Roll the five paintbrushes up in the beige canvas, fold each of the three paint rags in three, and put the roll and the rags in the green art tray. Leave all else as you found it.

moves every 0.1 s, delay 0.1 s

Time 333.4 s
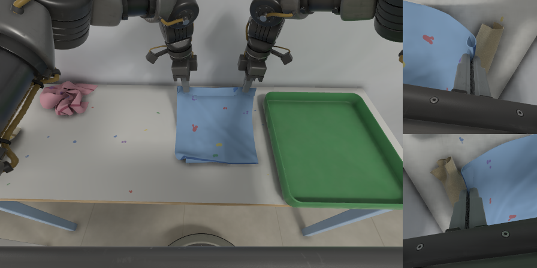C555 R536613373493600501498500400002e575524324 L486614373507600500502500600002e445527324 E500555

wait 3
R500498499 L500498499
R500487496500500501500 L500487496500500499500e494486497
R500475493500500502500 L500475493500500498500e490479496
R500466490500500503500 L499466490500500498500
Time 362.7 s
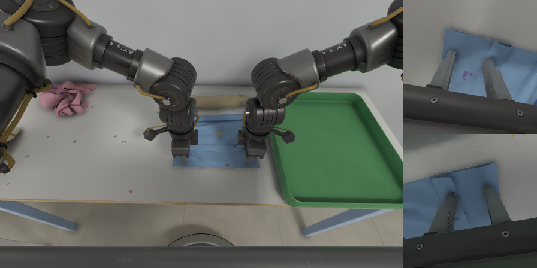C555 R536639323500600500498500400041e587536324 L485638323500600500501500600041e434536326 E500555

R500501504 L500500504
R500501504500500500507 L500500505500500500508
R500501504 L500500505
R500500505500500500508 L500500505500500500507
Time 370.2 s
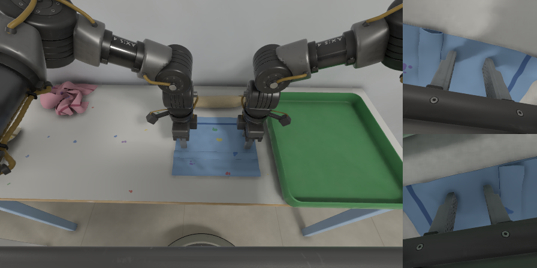C555 R537639337500600500498500400040e587537324 L484639337500600500502500600037e433538327 E500555

R500503500
R500503500
R500503500499500500495 L500504501500500500496
hold
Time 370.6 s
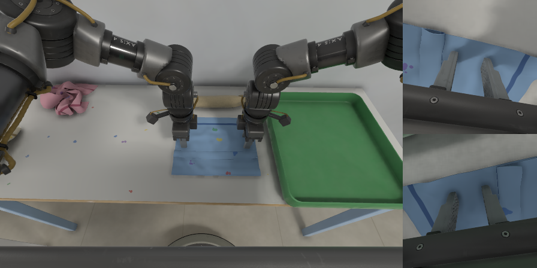C555 R537639337500600500498500400030e587537324 L484639337500600500502500600031e433538327 E500555

L500503500
hold
R500503500500500500497 L500503500500500499495
hold
hold
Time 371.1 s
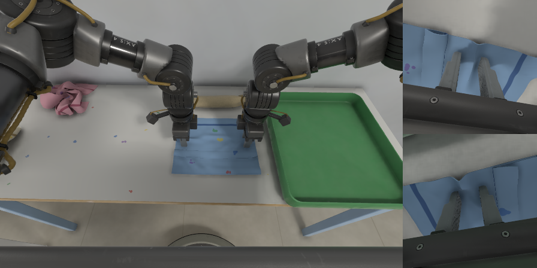C555 R537639337500600500498500400028e587537324 L484639337500600500502500600026e433538327 E500555

hold
R500504500500500500495 L500504501500500500497
hold
R500503500 L499503500
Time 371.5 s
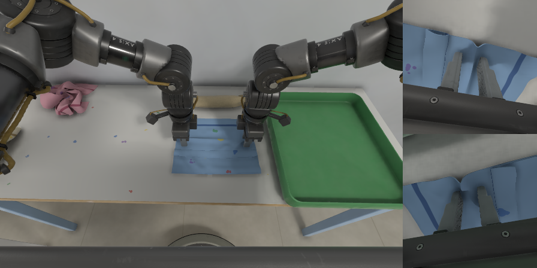C555 R537639337500600500498500400023e587537324 L484639337500600500502500600023e433538327 E500555

hold
R500503500499500500496 L499503501500500500495
hold
hold
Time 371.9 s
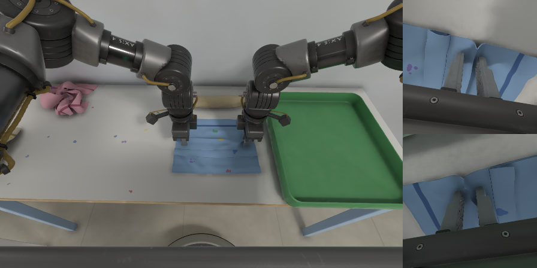C555 R537639337500600500498500400019e587537324 L484639337500600501502499600018e433538327 E500555

L500504500
R500504500500500500495 L500504500500500500496
hold
L499503501
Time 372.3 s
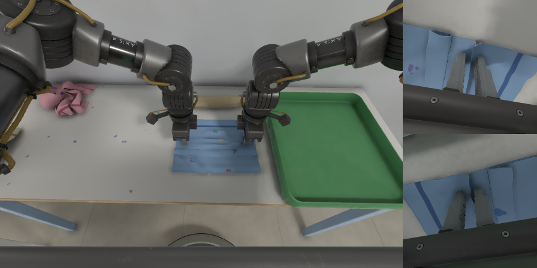C555 R537639337500600500498500400014e587537325 L484639337500600501502499600015e433538327 E500555

hold
R501503500499500500496 L499504501500500500496
hold
L500503500
hold
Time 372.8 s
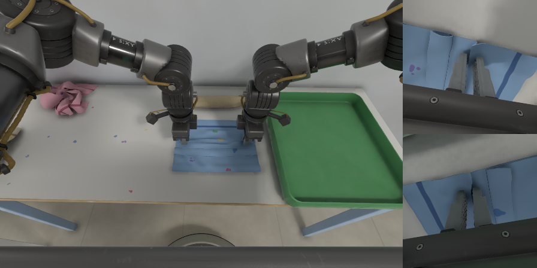C555 R537639337500600500498500400011e587537324 L484639337500600501502499600011e433538327 E500555

R500504499500500500497 L499503500500500500497
hold
hold
R501503499 L499504500
